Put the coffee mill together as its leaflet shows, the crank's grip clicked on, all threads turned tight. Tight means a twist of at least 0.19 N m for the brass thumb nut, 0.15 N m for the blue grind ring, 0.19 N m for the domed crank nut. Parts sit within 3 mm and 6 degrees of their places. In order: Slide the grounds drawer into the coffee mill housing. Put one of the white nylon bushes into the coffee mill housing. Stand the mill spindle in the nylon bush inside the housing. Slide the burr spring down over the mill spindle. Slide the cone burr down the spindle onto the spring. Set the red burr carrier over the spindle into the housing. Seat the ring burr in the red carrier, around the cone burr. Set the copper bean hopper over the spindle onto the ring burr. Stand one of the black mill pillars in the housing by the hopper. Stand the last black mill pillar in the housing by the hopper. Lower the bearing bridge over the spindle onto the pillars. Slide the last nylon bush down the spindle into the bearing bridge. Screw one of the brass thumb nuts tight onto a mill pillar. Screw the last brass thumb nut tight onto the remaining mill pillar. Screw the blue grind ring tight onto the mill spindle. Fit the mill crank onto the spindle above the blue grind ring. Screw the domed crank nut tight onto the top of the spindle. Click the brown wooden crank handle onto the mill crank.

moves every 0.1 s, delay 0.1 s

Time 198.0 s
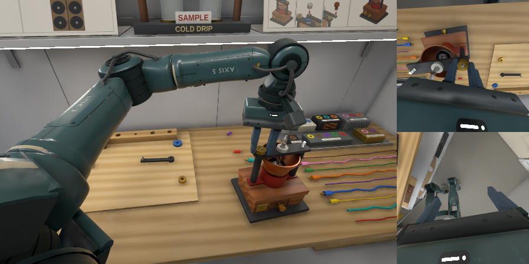C535 R597546239501600500582499442110e607505165 L537576337499600501403499524025e463534341 E535535

hold
hold
hold
hold
L500500500500501501520
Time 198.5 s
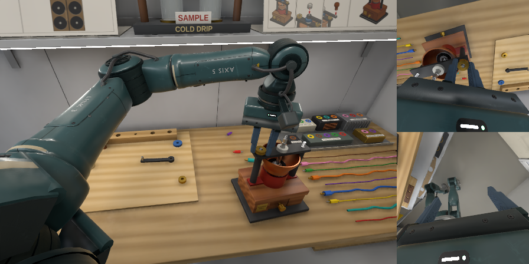C535 R597547239501600500582499442110e607505165 L537576337499600501404499528024e463534341 E535535

hold
hold
hold
hold
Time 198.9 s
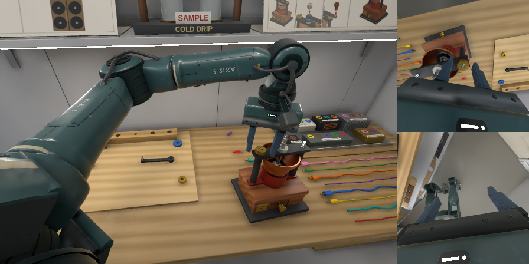C535 R597547239501600500582499442110e607505165 L537576337499600501404498529044e464534341 E535535

hold
L500497500
L500491500
L497485501500498500500
L493480502500494500500
L484481505500485500500
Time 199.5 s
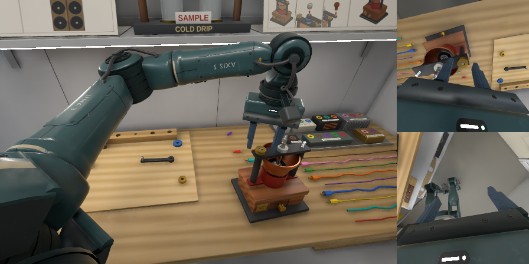C535 R597547239501600500582499442110e607505165 L536573338499600501404498528044e463532341 E535535

L473485508500474500500
L467496510500465500500
L467509510500462500500
L468521510500460500500
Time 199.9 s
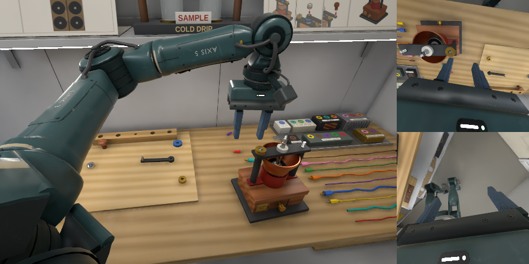C535 R597546239501600500582499442110e607505165 L526567341499600500400499494044e454530341 E535535

L469531509500459500500e465510497
L469537508500457500500
L470537508500456500500
L471537509500456500500
